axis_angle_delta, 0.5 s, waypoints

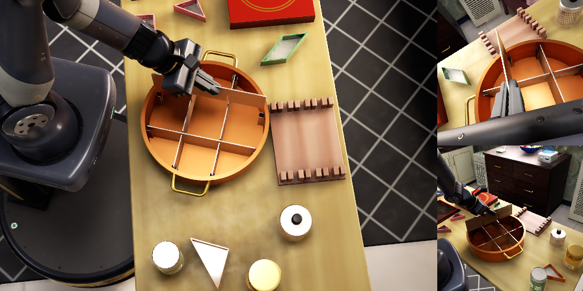R 395 173 915, 69 2 -73, 3 -100 0, 2. Base. Camera 533 -312 2042, -8 30 -95, 97 24 0

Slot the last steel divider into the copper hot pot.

position: 0.1 -0.1 -4.3; rotation: -0.50 0.31 -0.81 0.2; gripper: 0.0
base: 0.0 0.0 0.0
